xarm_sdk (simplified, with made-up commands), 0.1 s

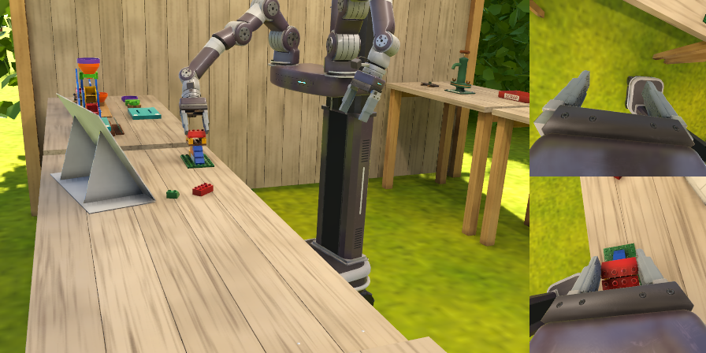R 557 3 121, 18 65 -74, 97 -26 0, 62. L 262 497 243, 37 -13 -92, -10 -99 10, 94. Base. Camera 1396 1764 543, -52 -80 -29, -84 53 3
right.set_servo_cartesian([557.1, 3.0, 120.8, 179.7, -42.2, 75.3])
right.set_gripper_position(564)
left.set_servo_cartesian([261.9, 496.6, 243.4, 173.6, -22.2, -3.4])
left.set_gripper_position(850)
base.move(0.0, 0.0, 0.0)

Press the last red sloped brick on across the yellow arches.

right.set_servo_cartesian([554.2, 1.8, 121.1, 179.7, -42.2, 75.3])
right.set_gripper_position(474)
